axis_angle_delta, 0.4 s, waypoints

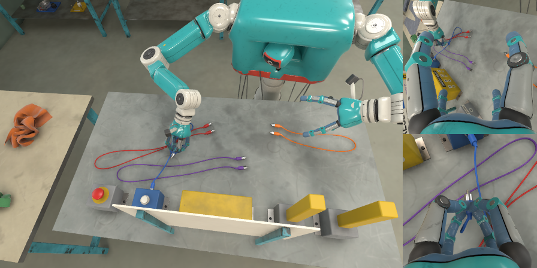R 562 -343 80, 61 -18 -78, -72 -53 -44, 6, tips 0 -6 116, 3 0 115, 0 13 120, -16 0 121. L 438 94 274, -14 -79 -59, -98 20 -3, 126, tips 0 73 123, 73 0 123, 0 -73 123, -73 0 123. Base. Camera 875 -99 860, -45 -18 -87, -25 97 -7

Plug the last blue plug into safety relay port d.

right position: 6.0 8.8 -2.0; rotation: 0.01 0.00 1.00 20.3; gripper: 0.0; thumb: 0.0 1.2 -0.9; index: -1.9 0.0 -1.6; middle: 0.0 -3.0 -2.5; ring: 3.3 0.0 -2.7
left position: -0.1 0.0 0.0
base: -0.1 0.0 0.1
